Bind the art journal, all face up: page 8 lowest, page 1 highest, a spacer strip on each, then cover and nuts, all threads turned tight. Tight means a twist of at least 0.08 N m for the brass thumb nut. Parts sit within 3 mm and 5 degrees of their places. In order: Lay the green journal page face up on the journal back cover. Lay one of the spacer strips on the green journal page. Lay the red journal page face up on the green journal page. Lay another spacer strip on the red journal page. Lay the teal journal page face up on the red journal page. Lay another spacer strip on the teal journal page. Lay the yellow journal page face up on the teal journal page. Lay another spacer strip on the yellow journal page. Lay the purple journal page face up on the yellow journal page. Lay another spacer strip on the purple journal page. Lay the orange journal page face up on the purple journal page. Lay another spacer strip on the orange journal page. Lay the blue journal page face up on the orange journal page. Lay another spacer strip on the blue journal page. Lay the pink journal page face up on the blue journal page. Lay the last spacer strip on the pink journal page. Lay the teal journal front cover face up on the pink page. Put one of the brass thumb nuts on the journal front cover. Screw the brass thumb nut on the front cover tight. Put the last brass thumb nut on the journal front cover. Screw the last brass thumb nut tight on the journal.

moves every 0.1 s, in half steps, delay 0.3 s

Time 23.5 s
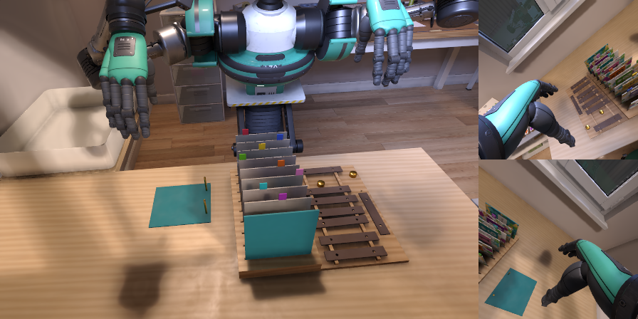C539 R454566369500600500503500400096t515488623i521606624m504606625r487607622l472604602e407571440 L566558397500600499496501600096t515512623i521394624m504394625r487393622l472396602e638543453

hold
B500495496
B501484486
B501468473
B501455462
B501448457
B501449458
B501457464
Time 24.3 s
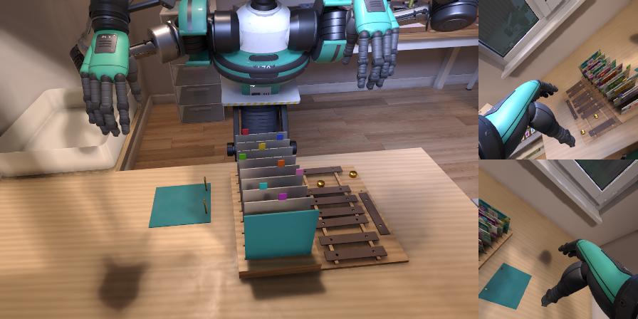C539 R436566372499600500497500400096t515488623i521606624m504606625r487607622l472604602e392571447 L549559393499600499503501600096t515512623i521394624m504394625r487393622l472396602e624543444

R511496502 L511500502 B500471475
B500488488
hold
hold
hold
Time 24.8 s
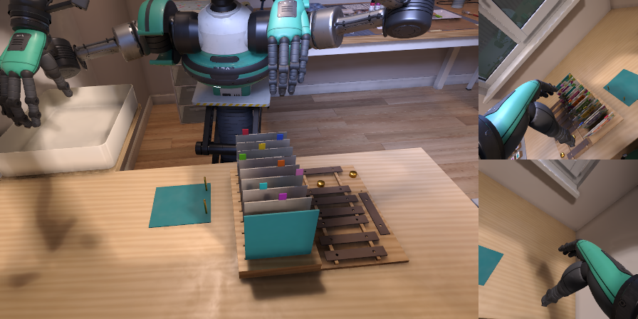C539 R401567382501600500486500401096t515488623i521606624m504606625r487607622l472604602e368571461 L516558391500600499513501599096t515512623i521394624m504394625r487393622l472396602e598543433

hold
hold
hold
hold
hold
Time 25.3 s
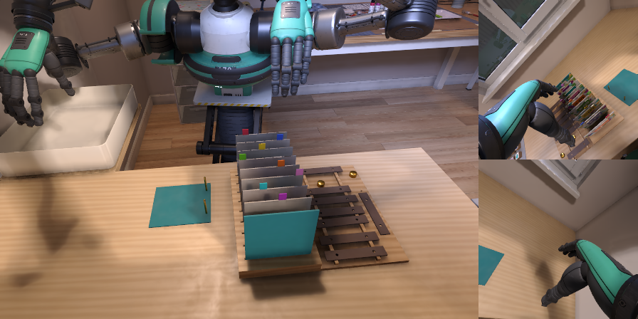C539 R403567382500600500486500401096t515488623i521606624m504606625r487607622l472604602e369571460 L518558391500600499513501599096t515512623i521394624m504394625r487393622l472396602e599543433

hold
hold
hold
Li501500500r500508501l500501501
Li502500500m501500500r500538496l502520507
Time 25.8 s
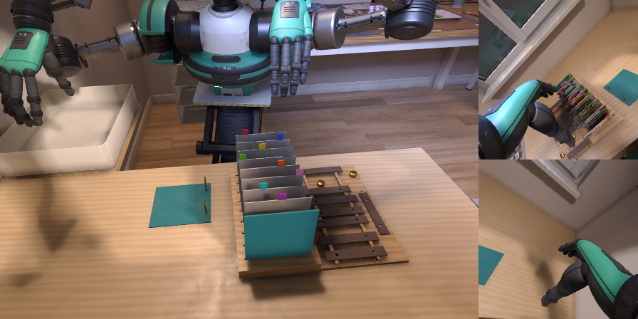C539 R403566382500600500486500401096t515488623i521606624m504606625r487607622l472604602e369571460 L518559391500600499513501599096t515512623i521394624m504394625r487393622l472396602e599543433

Li502500500m502500500r502563471l505552498
Lr502553450l507562471
Lr502526452l505541452
Lr501505473
Ll500500485
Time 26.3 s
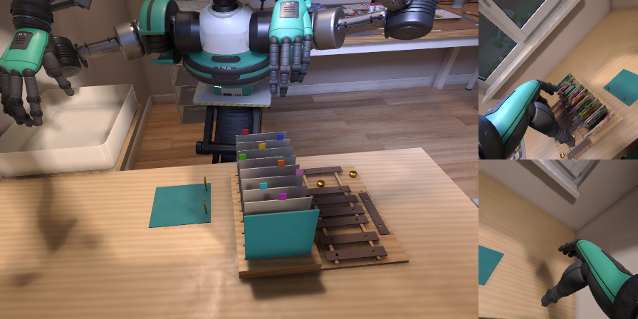C539 R403566382500600500486500401096t515488623i521606624m504606625r487607622l472604602e369571460 L518559390500600499513501599096t515512623i523394624m506394625r489455594l477448600e599543433

Ll501500498
Lr500500498l501500498
Ri501500500r500492501l500499501
Ri502500500m501500500r500462496l502480507
Ri502500500m502500500r502437471l505448498 Ll500500499
Rm502500500r502447450l507438471
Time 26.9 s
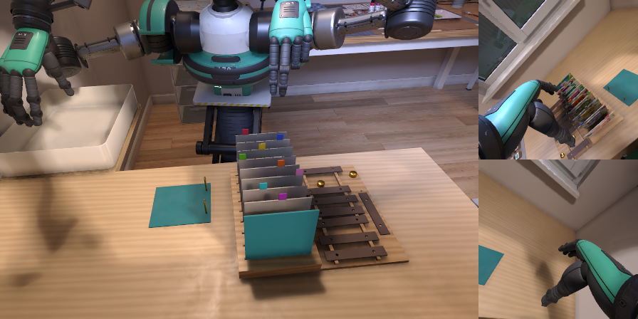C539 R403566382500600500486500401096t515488623i521606624m504606625r488605622l472604602e369571460 L518559390500600499513501599096t515512623i523394624m506394625r490460566l479461561e599543433

Rr502474451l505459452
Rr501495473l502486462
Rl500500482
hold
Rr500501499e497490505
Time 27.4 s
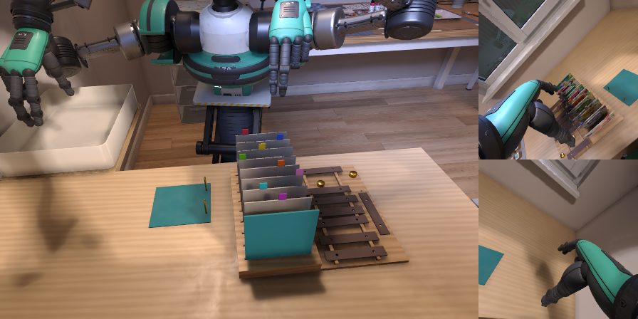C539 R403566382500600500486500401096t515488623i523606624m506606625r490540568l478538563e369571460 L518559391500600499513501599096t515512623i523394624m506394625r490460566l479461560e599543433

Rr500501499e491476516
R500498500e489464523
Re489460525
R502498502e489464527
Re492468522
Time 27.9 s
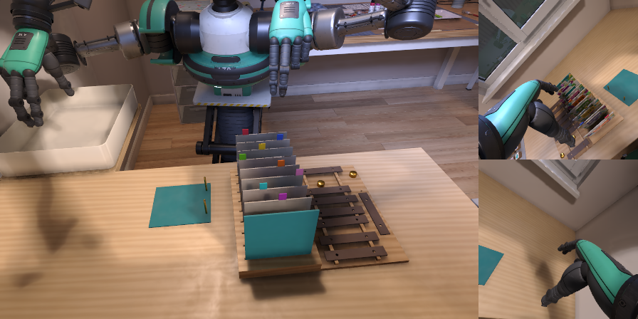C539 R403566382500600500486500401096t515488623i523606624m506606625r490540567l478538560e367567463 L518558390500600499513501599096t515512623i523394624m506394625r490460566l479461560e599543433

Re496468517
R500500500500500502500e496470517
Re496468519
hold
hold
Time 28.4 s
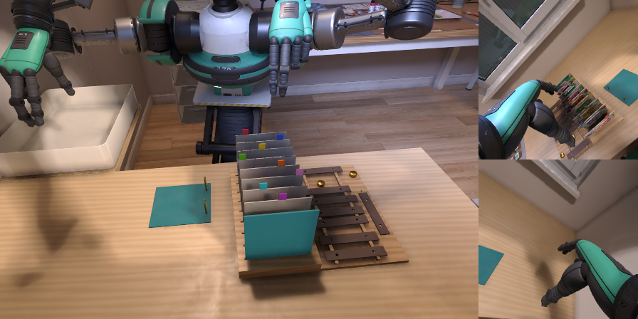C539 R403566382500600500486500401096t515488623i523606624m506606625r490540567l478538560e366558468 L518559391500600500513501599096t515512623i523394624m506394625r490460566l479461560e599543433

hold
hold
hold
R510502500t500502501i500495501m500498500 L507508492t500498501i501505501m500502500
R522506499498498500500t500507501i500489501m500492500 L513516483500498500500t500493501i501511501m500508500
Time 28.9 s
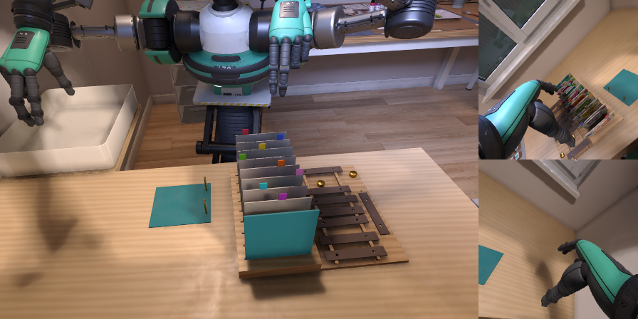C539 R403566382500600500486500401096t515488623i523606624m506606625r490540567l478538560e365556470 L518559390500600499513501599096t515512623i523394624m506394625r490460566l479461560e599543433

R536510496t500511501i501486501m500488500 L522530471500496500500t500489501i500514501m500512500
R546512496498496500500t500513501i501488500m500488500 L529536463500496500500t500487501i500512500m500512500
R556514494t500512500i500489500m500488500 L533544456500496500500t500488500i500511500m500512500
R562516495498496498500t500512500i500489500m500488500 L537548451500496500500t500488500i500511500m500512500
R568518494498496498500t500512500i500488500m500488500 L538552449500494500500t500488500i500512500m500512500
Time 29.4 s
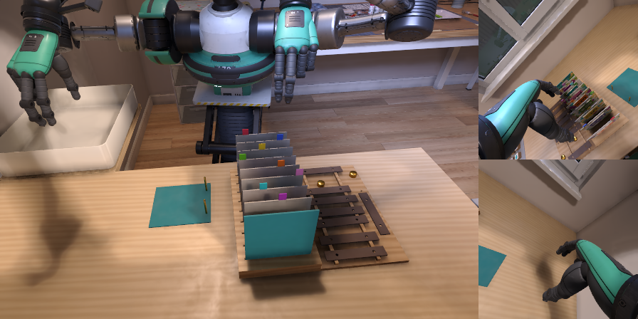C539 R411569381500600499488499401076t515501625i524589626m506593625r490540567l478538560e366556467 L523565384500600500511500599076t515499625i524411626m506407625r490460566l479461560e601546434

R570520493498496498500t500512500i500489500m500488500e516490468 L538552447498494500500t500488500i500512500m500512500
R572518493498496500500t500511500i500488500m500488500e520490461 L540552446498494500500t500489500i500512500m500512500
R571518495498496500500t500510500i500487500m500488500 L540552446498494500500t500490500i500506500m500512500
R572520495498496498500t500509500i500487500m500488500 L540554446500494500500t500491500i500505500m500505500
R572518493498496498500t500510500i500494500m500488500 L540552446500494500500t500497500m500504500
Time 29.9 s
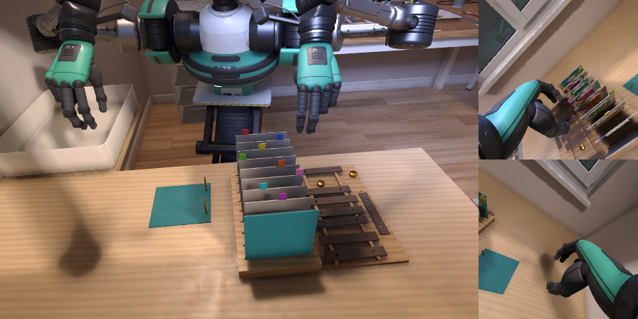C539 R427573379500600498491498400043t515517625i524573626m506576625r490540567l478538560e370554459 L531577372500600500507500600042t515483625i524428626m506424625r490460566l479461560e605553437

R572518493498496498500t500511500i500495500m500495500 L540554446498494500500t500497500
R571518495498496500500t500504500m500495500 L540552446498494500500t500497499i500503499m500504499l500500499
R571520495498496500500t500504500 L540552446498494498500t500498500i500500499m501501500e500508498
R572520495496496499500t500503499i500498499m500497499r500500499l501501499 L538552447498494498500i500499500
R572520493496496499500t500509497i499496498m500496498r500500498l501501498 L538552447498494500500
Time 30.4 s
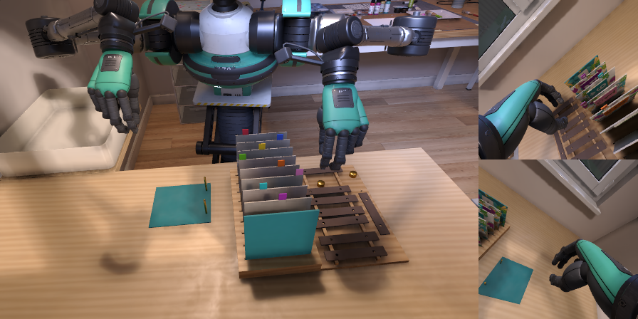C539 R445578377500600496494496400016t515531625i524560626m506562626r490540567l478538560e377554448 L542590358500600500502500600028t515475624i524433625m506432625r490460566l479461560e606558438

R572518495498494498500t500502500i500501500m501500500r500500499l500501500 L538554447500494500500
R572518495m500501501r500500501 L538556449500494500500
R572516495498496498500i500502501r500500501l500500501 L535558452
R571514497496496501500 L528562461498496500500
R571512499496494501500 L524564468498496500500
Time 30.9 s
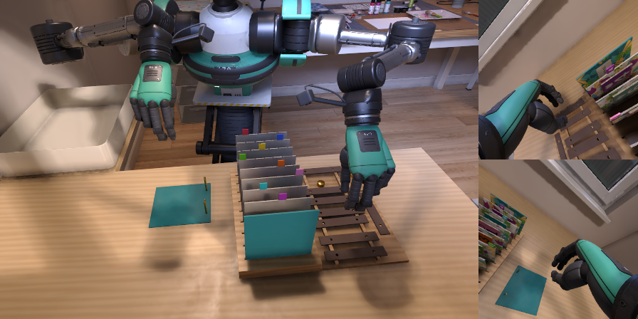C539 R465583375501600494498494400010t515534624i524560625m506559625r490540566l478540560e387554437 L553606343500600500496500600027t515474625i524432625m507432625r490460566l478461559e605561435

R574512501 L518566478
R574510501498496498500 L513562483498498500500
R574508502498496498500 L506556490e494508493
R575508504496494499500 L503546497
R573510505496494499500 L500526500
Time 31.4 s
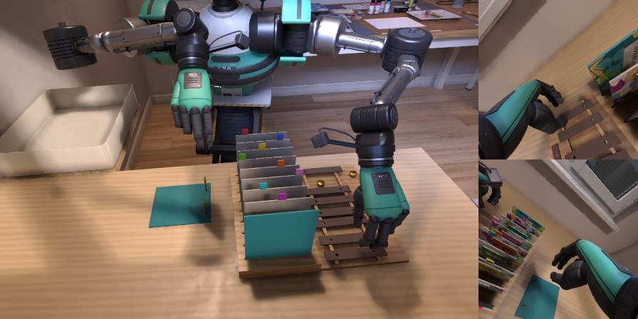C539 R484587375501600492502492400011t515534624i523560626m506560626r490540566l479539560e400554427 L558622336500600499494501600027t515474625i524432625m507432625r490460566l478461559e603566433

R567514506
R557518506498496498500
R544522505
R529528504
R517530503
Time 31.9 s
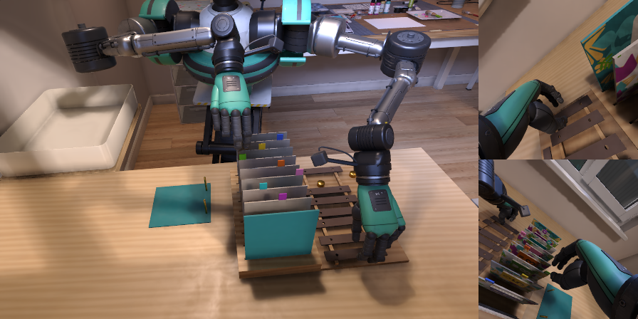C539 R499590376501599490505489401011t515534624i523560626m506560626r490540566l479539560e414554422 L558627336500600499494501600027t515474625i524432625m507432625r490460566l478461559e602567432

R506522501
R500508500498498500500
hold
hold
hold
